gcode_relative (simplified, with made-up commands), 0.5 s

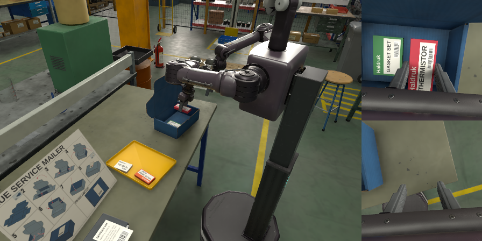R 460 -220 997, 22 2 -97, 5 -100 0, 56. L 516 -4 962, 22 1 -97, 5 -100 0, 44. Base. Camera -204 1014 1742, 48 -66 -58, -80 -60 3

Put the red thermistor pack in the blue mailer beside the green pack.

T2 G91 G1 X-0.1 Y0.2 Z-66.5 A0.0 B0.0 C0.0 S42.4
